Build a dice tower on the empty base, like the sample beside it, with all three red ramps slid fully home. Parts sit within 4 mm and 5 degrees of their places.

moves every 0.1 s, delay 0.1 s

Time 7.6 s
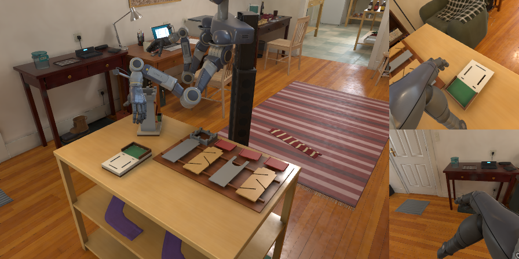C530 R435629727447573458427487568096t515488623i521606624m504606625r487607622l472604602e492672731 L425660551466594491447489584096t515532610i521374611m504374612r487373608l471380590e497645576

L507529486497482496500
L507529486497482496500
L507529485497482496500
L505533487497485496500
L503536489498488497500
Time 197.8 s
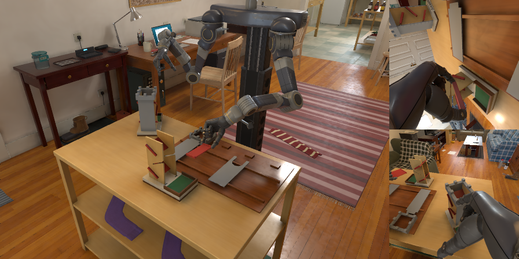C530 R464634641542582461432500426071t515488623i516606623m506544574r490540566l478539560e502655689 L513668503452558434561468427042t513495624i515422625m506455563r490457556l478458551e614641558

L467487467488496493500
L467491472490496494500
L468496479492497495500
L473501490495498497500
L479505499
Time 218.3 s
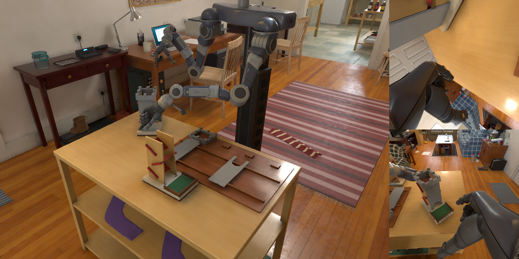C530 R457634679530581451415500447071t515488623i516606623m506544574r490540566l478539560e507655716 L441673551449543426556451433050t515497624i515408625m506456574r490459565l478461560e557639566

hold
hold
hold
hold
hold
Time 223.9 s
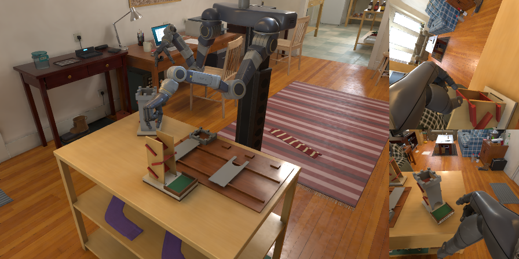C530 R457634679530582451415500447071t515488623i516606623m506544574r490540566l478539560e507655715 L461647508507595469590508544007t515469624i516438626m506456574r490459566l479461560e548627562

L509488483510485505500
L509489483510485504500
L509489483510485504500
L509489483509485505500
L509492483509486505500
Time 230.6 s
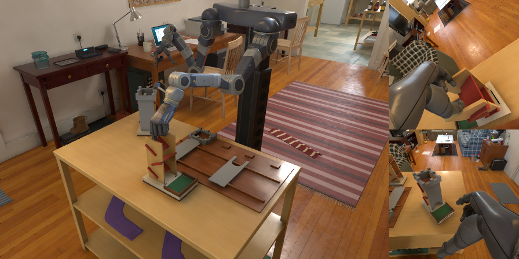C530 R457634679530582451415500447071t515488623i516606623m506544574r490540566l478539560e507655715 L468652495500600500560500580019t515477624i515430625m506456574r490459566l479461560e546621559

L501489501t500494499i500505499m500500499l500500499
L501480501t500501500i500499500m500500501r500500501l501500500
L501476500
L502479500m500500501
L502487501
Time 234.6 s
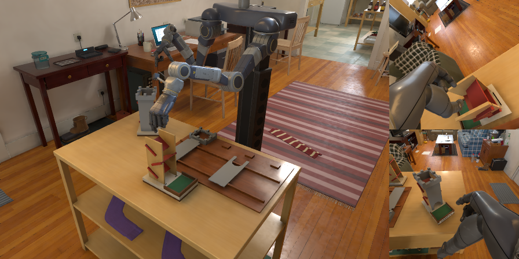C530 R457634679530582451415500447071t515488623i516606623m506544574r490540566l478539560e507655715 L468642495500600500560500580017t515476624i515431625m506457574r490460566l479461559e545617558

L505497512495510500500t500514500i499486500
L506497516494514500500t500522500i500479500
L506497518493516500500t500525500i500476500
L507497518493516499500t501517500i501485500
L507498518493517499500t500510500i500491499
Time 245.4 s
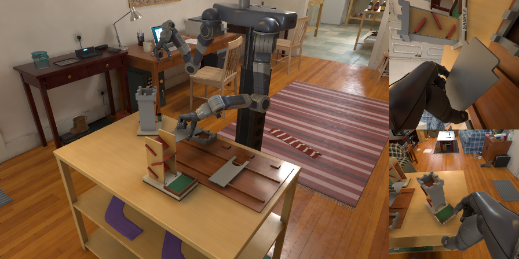C530 R457622674538579452416508446030t515513624i515574625m506544574r490540566l478539560e495646726 L487681554450577461567506426049t515499624i515416625m506455563r490458556l478458551e589660594

R502450478502499488500t500509500i500495500e458443539 L507483523498516509500
R503451477503500487500t500509500e461435533 L508483522498516509500
R504454474504501486500t501502499i501492499l501500499e465429525 L508484522498516508500
R505457471505502484500t500501500i500498500l501500500e470426517 L507484522498516508500
R506463470507504484500t500504499i500496499e475428507 L507484522499517508500
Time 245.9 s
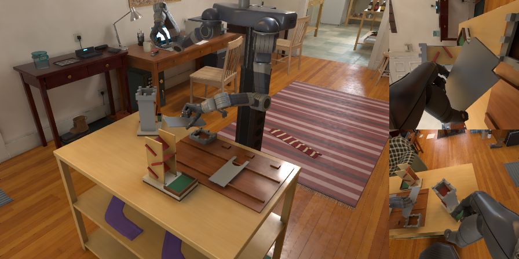C530 R459596660558570458421533448017t515523624i516566625m506544574r490540566l479539559e475610742 L489672567428566477540511409049t515499624i515416625m506455563r490458556l478458551e591661598

R507470471509505484500t501511498i501491498m500500498r500500498l500500498e479436497 L507484523499517508500
R508479473510506485500t500501500i499500500m500500501r499500500l499500500e482447488 L507484522498516508500
R509486474511507487500t499498501i499505501m500500501l500500501 L507484522498516509500
R509493476511508488500t499496501 L507484522498516509500t504467498r500499499
R508498477512509489500r500500501 L506484522498516508500
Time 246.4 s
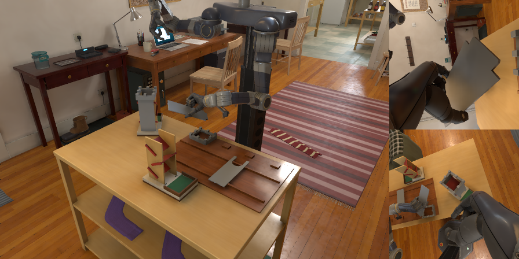C530 R463586646571560463429563467014t515526624i515567625m506544574r490540566l479539560e465583735 L492663580415553499509512401049t515499624i515416625m506455563r490458556l478458551e591660599

R508504478513510490500 L506483523498516508500
R509510479513511492500 L506484523499516508500
R508515481513512493500e490491478 L506484522499516508500
R507520482513512494500e491495480 L506483522498517508500
R507526483512513495500e491502480 L506483523498517509500t501467498
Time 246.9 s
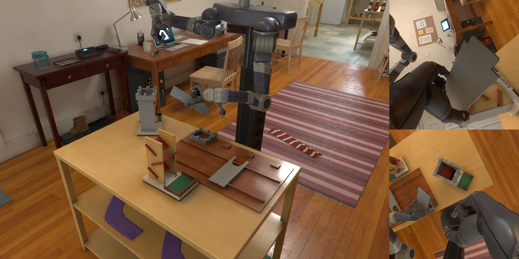C530 R467592635572558463437578499015t515526624i515568625m506544574r490540566l479539560e459576723 L495653594412540524477507403049t517499624i515416625m506455563r490457556l478458551e589660594

R506532484512514497500 L505483522498516509500
R506537485512514497500 L505484522498515508500
R506538485512514498500 L505485522498515508500
R510536485510511499500 L505487518499513507500
R514532486506507500500 L503490512499509505500
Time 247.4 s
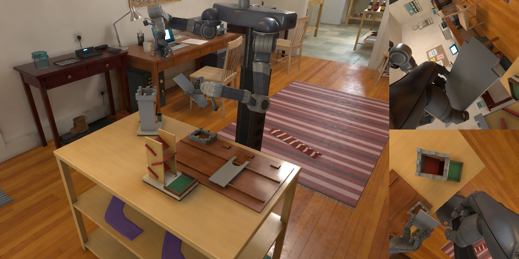C530 R470612626566563459445578531015t515526624i515568625m506544574r490540566l479539560e455578714 L497645606416528547450498413049t516499624i515416625m506455563r490457556l478458551e586659588

R517525487503504500500e496505489 L502495506500505502500t500467497
R517518490 L502498503500502501500
R511509495
hold
R501499500
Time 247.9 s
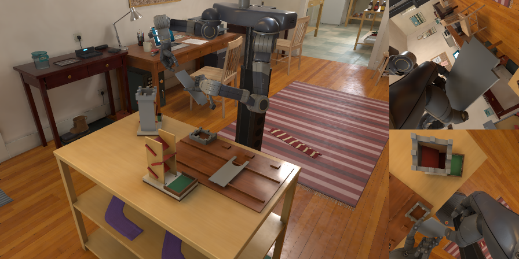C530 R476621621565564458446577535015t515526624i515568625m506544574r490540566l479539560e454580710 L497643608418526551446496416049t515499624i515415625m506455563r490457556l478458551e585658587

hold
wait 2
R508503498501503501500
R514507496503505501500
R515510494502504500500
R513510493501502500500
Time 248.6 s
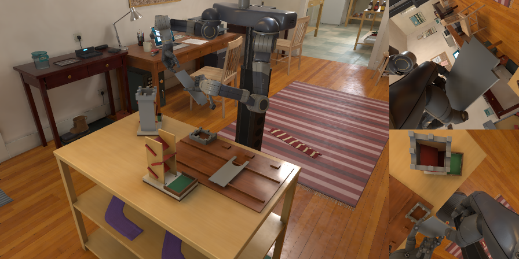C530 R479623620562566457447575539015t515526624i515568625m506544574r490540566l479539560e453580707 L497643608418526551446496416048t515499624i515415625m506455563r490457556l478458551e585658587

R512510493
R510509494
R506505497
R503501500
hold
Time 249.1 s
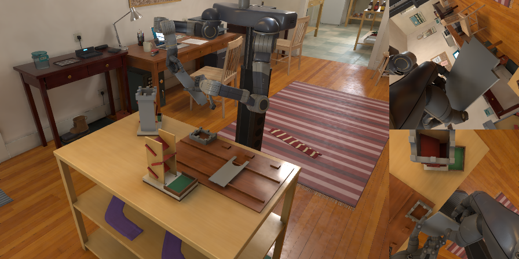C530 R483627617562566457448575540015t515526624i515568625m506544574r490540566l479539560e453582704 L497643608418526551446496416048t515499624i515415625m506455563r490457556l478458551e585658587

Rt500504500i500496500
Rt500505500i500495500
Ri500495500
Rt500504500i501495500
Ri501495500
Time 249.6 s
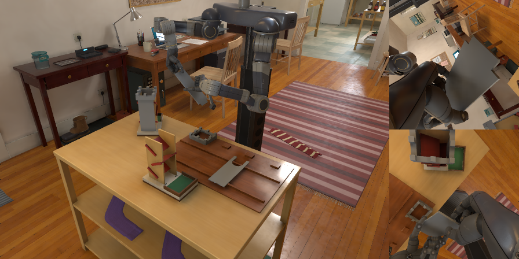C530 R483627617562566457448575540008t515530624i515563625m506543574r490540566l479539560e453582704 L497643608418526551446496416048t515499624i515415625m506455563r490457556l478458551e585658587

Rt500503500i501495500
Rt500503500i500495500
Rt500504500i500495500
Rt500504500i501495500
Rt500504500i501495499
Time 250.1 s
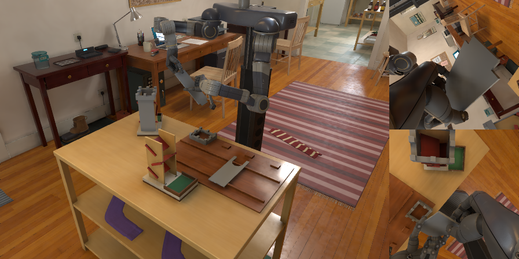C530 R483627617562566457448575540000t515535624i516555626m506543574r490540566l479539560e453582704 L497643608418526551446496416048t515499624i515415625m506455563r490457556l478458551e585658587

Rt500504500
Rt500504498i500494498
Rt501515494i502485494m500500497r500500497l500500498
Rt503524489i505475488
Rt503526488i505474486m500500497r500500497l501500497 L501500500
Rm500500497r500500497
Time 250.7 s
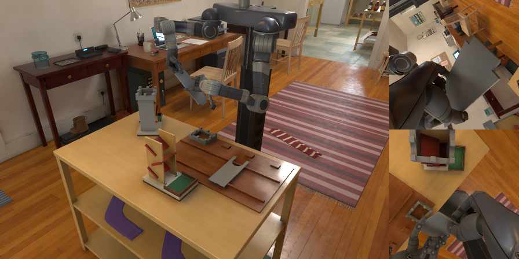C530 R483627617562566457448575540000t515538624i517551625m506544572r490540564l479539558e453582704 L497643608418526551447496416049t515499624i515415625m506455563r490457556l478458551e585658587

Rm500500497r500500497l501501497
Rm500500497r500500497
Rm500500497r500500497l500500498
Rm500500497r500501497l500500498 Lt502476500i501520499
Lt500492500i500507500
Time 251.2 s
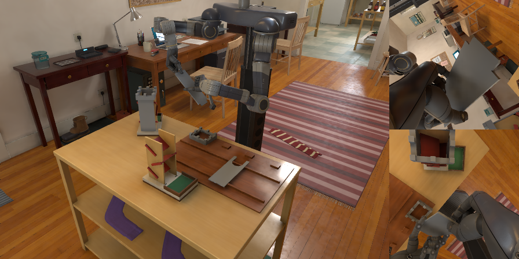C530 R483627617562566457448575540000t515539623i517551625m506544567r490540559l479540554e453582704 L497643608418526551447496416049t514499624i515415625m506455563r490457556l478458551e585658587

Rm500500497r500501498l500501498 Lt500501500i500499500
Lt500501500i500498500
Lt500503500i500498500
Rm500501499r500501499l500501499 Lt500503500i500497500
Lt501509499i500486500m500501505r500502504l500501502
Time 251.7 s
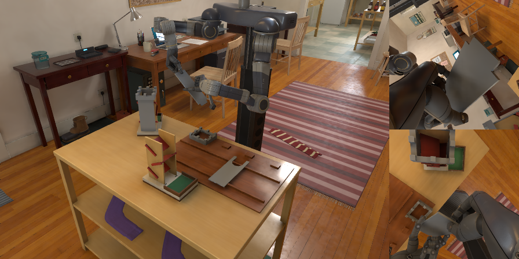C530 R483627617562566457448575540000t515539623i517551625m507544563r490541557l478541552e453581704 L497643608418526551446496416055t514503624i515412625m506455563r490457556l478458551e585658587

Lt501510499i500485500m500502507r500501504l501502505
Rr499502499 Lt501505500m500501507r500500505l500501504
Lt501499501i500498500m500500506r500501505
Lm500499504r500500503l500500502
Lm500499503r500500502
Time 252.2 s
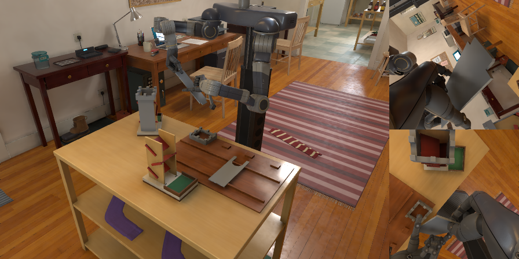C530 R483627617562566457448575540000t514539623i517551625m507545563r490543556l478542551e453582704 L497643608418526551446496416069t515511623i515396624m506457572r490459563l478460556e585658587

L503499499r500500502
Rt505525489 L511496494m500500501l500500502
L520493489
L522493488r500501501
L519494489l501500501
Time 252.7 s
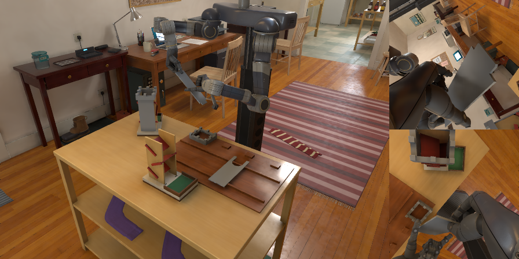C530 R483627617562566457448575540000t514539623i517551625m507545563r490543556l478542551e453582704 L503642604418526551447496415068t515510624i515398625m506456574r490459565l478460559e587659589

L511496494
Ll501501501
L501500501
Rt506526488
L502499500500499499500t500503499i500497499
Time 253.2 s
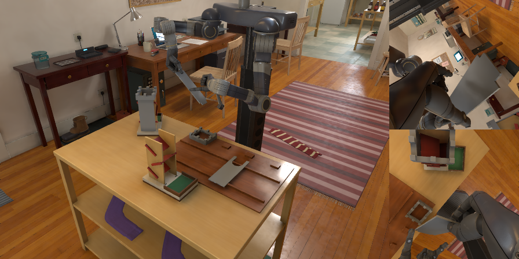C530 R483627617562566457448575540000t515539623i517551625m507545563r490543556l478542551e453582704 L506640602418526551447496416068t515510624i515398625m506456574r490460566l479461560e588659589

L504497499501497496500
L506494499502494492500
L508492499503491488500
L509492498503489486500
L509492497504488486500
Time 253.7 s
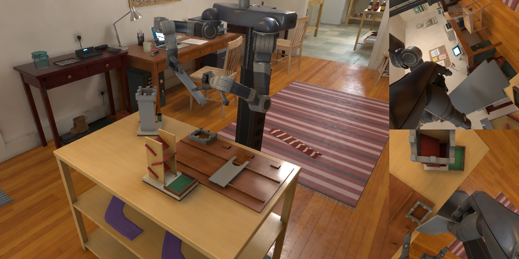C530 R483627617562566457448575540000t515539623i517551625m507545563r490543556l478542551e453582704 L509638601418539541458508409072t515513623i515395624m506456574r490460566l479461560e589659591

L509491497504488486500
L509492497504489486500
L510493496504489486500
L510493496504488486500
L510493495505488487500
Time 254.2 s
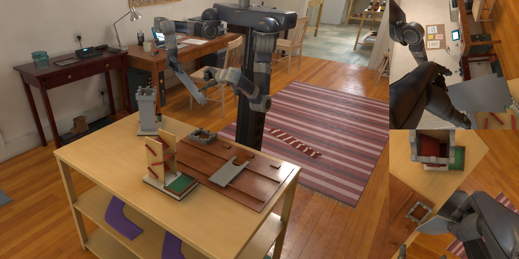C530 R483627617562566457448575540000t515539623i517551625m507545563r490543556l478542551e453582704 L514635598423558527484523404072t515513623i515395624m506456574r490460566l479461560e590660592

L510493494506488487500
L511494494506488487500
L511495493505488488500
L511495493506488488500
L511495492506488488500
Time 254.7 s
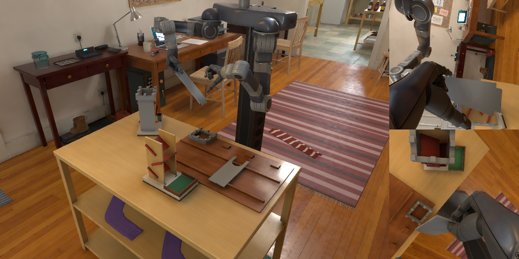C530 R483627617562566457448575540000t515539623i517551625m507545563r490543556l478542551e453582704 L520632594434573518513534407072t515513623i515395624m506456574r490460566l479461560e591660591

L512495491506487488500e504498494
L512496491507487488500e505499495
Rt507526488i505475487 L512497492507487489500e503499496
L512497491507487490500
L511496491507487490500
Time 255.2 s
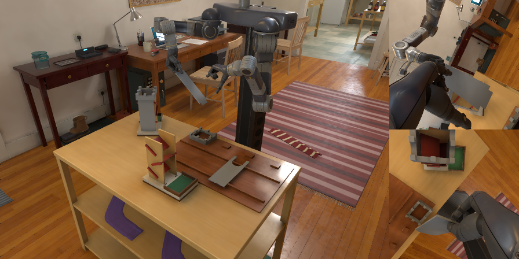C530 R483627617562566457448575540000t515538623i517551625m507545563r490543556l478542551e453582704 L527631588447584513543540419072t515513623i515395624m506456574r490460566l479461560e592659589

L511496491508486490500e507497493
L512497490508486490500e513496491
L512498490508487490500e516496491
L512498490508486491500e517495491
L512498489508486492500e519495492
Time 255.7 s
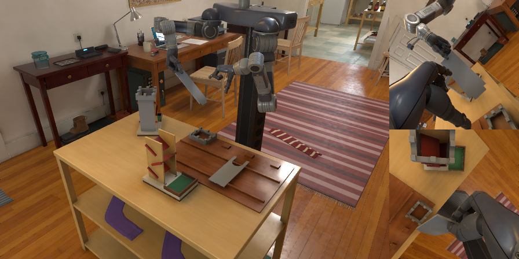C530 R483627617562566457448575540000t515538623i517551625m507545563r490543556l478542551e453582704 L533630583460590514569540440072t515513623i515395624m506456574r490460566l479461560e599657585

L512498489508486492500e520494492
L511498489509486492500e521493493
L511498489509486492500e521493494
L512499488509486493500e515495497
L512499488509485493500e509497500
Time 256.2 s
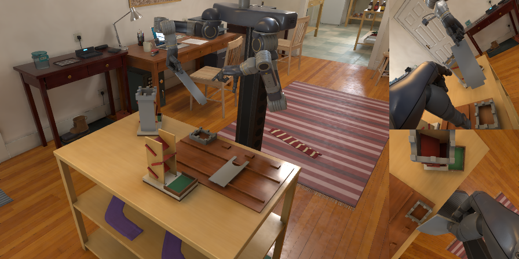C530 R484627617562566457448575540000t515538623i517551625m507545563r490543556l478542551e453582704 L540629576469593520588536468072t515513623i515395624m506456574r490460566l479461560e610654583

L511499487509485493500
L511500487508485494500
L511501487509485494500
L511501486509485494500
L511501485509485495500
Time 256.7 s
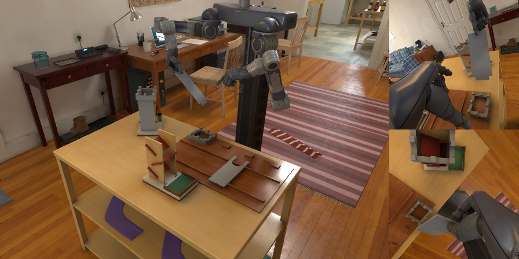C530 R483627617562566457448575540000t515538623i517551625m507545563r490543556l478542551e453582704 L545629569473592528596528501072t515513623i515395624m506456574r490460566l479461560e612654584

L511501484509485495500
L510502483509485495500
L510503482509485496500
L510504482509485497500
L510504482509485497500
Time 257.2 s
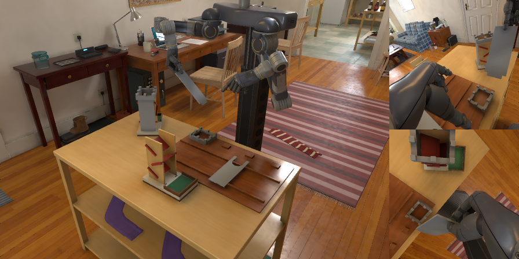C530 R484627617562566457448575540000t515538623i517551625m507545563r490543556l478542551e453582704 L551631560470588537593518532072t515513623i515395624m506456574r490460566l479461560e614654585

L511504481509484496500
L511504481509484497500
L510504481509484497500
L509504481508485497500
L508503485507488498500
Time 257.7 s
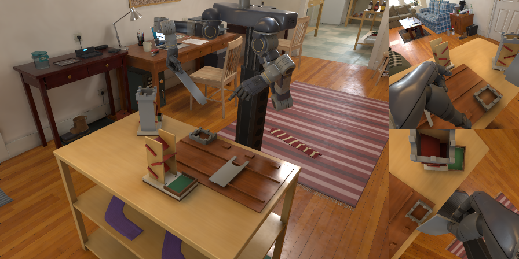C530 R484627617562566457447575540000t515538623i517551625m507545563r490543556l478542551e453582704 L556633549464583542580504560072t515513623i515395624m506456574r490460566l479461560e615653585

L506502490505491498500
L503501495502495499500
L501500499
L501499501500500500500
hold
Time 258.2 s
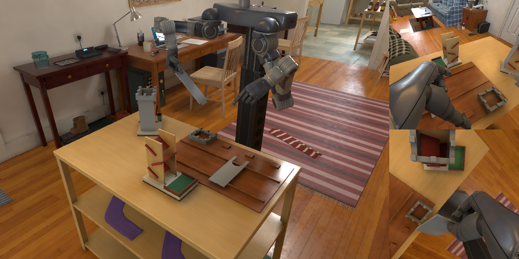C530 R484627617562566457447575540000t515538623i517551625m507545563r490543556l478542551e453582704 L557634546461582543574500567072t515513623i515395624m506456574r490460566l479461560e616653585

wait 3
L500500502
hold
hold
L500499501
hold
hold
B500500502
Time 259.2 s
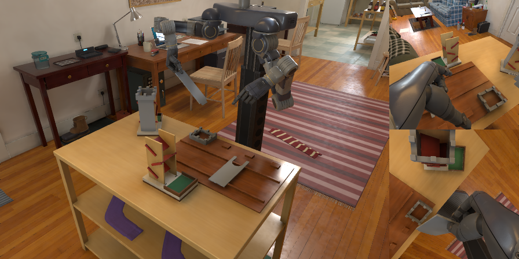C530 R484627617562566457447575540000t515538623i517551625m507545563r490543556l478542551e453582704 L557634546462582543574500567072t515513623i515395624m506456574r490460566l479461560e615653584

B500500507
B500501515
B501501523
B501502531
B501502538
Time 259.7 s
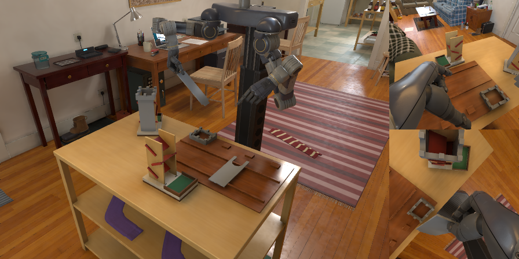C530 R487627610564566461445575536000t515538623i517551625m507545563r490543556l478542551e450582695 L565634545459582540569500572072t515513623i515395624m506456574r490460566l479461560e621653587

B501502545
B501502552
B501503558
B501503563
B501503568
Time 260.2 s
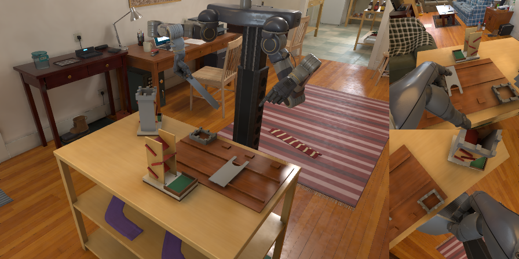C530 R502627590572566477438575523000t515538623i517551625m507545563r490543556l478542551e447582668 L593634544451582530551500586072t515513623i515395624m506456574r490460566l479461560e636653596

B502503572
B502504575
B502504578
Rt507526488i505476488 B501504581
B501504582
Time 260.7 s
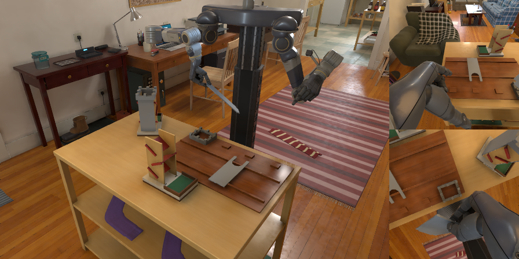C530 R524627571575566497434575506000t515538623i517551625m507545563r490543556l478542551e452582629 L624634551445582516527500596072t515513623i515395624m506456574r490460566l479461560e653653615

B502504583
B502504582
B502503581
B501503579
B502504577
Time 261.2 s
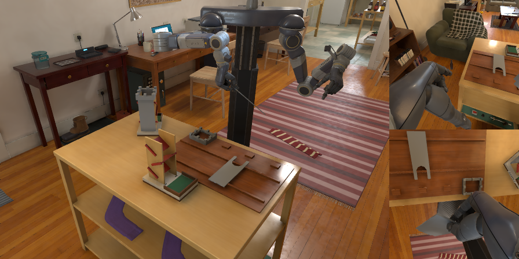C530 R556627558572566520436575485000t516538624i517551625m507545563r490543556l478542551e469582590 L657634569442582498496500600072t515513623i515395624m506456574r490460566l479461560e665653639

B502504574
B501503570
B501503565
B501503560
B501502554
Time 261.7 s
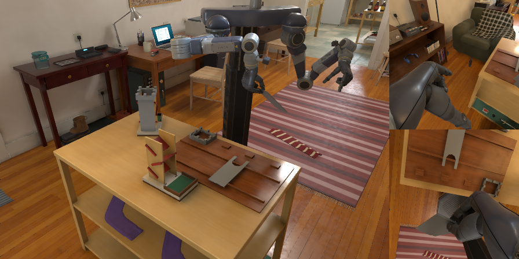C530 R584627555565566538442575469000t516538624i517551625m507545563r490543556l478542551e492582564 L679634592445582483470500595072t515513623i515395624m506456574r490460566l479461560e669653661

B501502547
B501502540
B501502534
B501501527
B501501518
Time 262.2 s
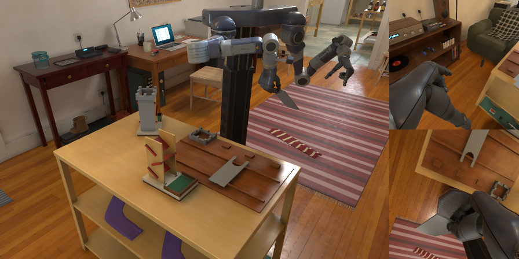C530 R600627557559566547447575461000t516538624i517551625m507545563r490543556l478542551e508582551 L689634607448582475456500590072t515513623i515395624m506456574r490460566l479461560e668653674

B500500510
hold
hold
hold
hold
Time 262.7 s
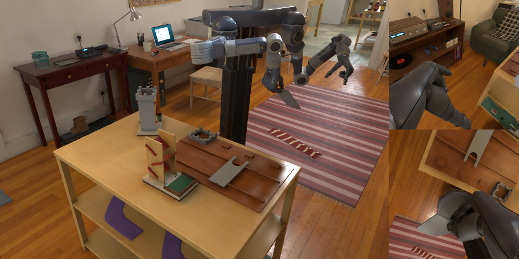C530 R602627557558566548448575460000t516538624i517551625m507545563r490543556l478542551e510582550 L689634609449582474455500589072t515513623i515395624m506456574r490460566l479461560e668653676

hold
R482497499500504501500
R464495497500508501500
R451493495500510501500
R445493495500511502500e454498532
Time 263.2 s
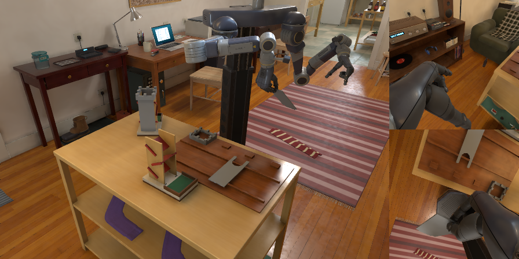C530 R589626555561567542443574465000t516538624i517551625m507545563r490543556l478542551e498582557 L690634609448582474455500589072t515513623i515395624m506456574r490460566l479461560e668653676

R444494494501512502500e456496537
R445495494501512502500
R445495494500512502500
R445495494500512503500
R445496494501512503500e474499542
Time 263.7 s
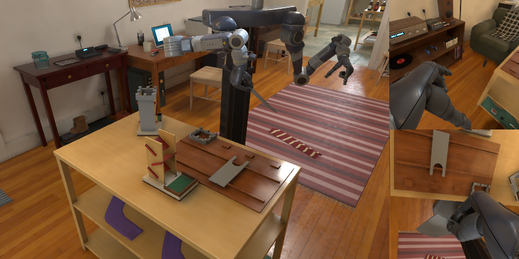C530 R559623550567569527434572480000t516538624i517551625m507545563r489543556l478542551e476582579 L689634609449582474455500589072t515513623i515395624m506456574r490460566l479461560e668653676

R445498494501512502500e478486546
R445499494500512502500e482485546
R445498495500512502500e487493541
R446499495500512503500
R446499494500513503500
